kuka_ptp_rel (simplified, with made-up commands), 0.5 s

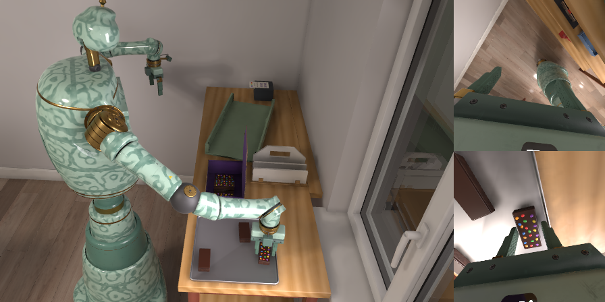R joints 54 46 -58 49 95 -88 -41, 506 -486 25, 0 0 -100, 91 -43 0, 48. L joints -35 77 39 121 122 -118 72, 303 468 219, 0 0 -100, 17 -98 0, 110. Torso joints 436. Base. Camera 46 -1289 1129, 28 76 -59, 95 -32 4

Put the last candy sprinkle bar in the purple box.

R: PTP_REL {A1 -0.25, A2 0.19, A3 0.25, A4 0.10, A5 0.14, A6 0.42, A7 -0.42}
R: GRIP(40.9)
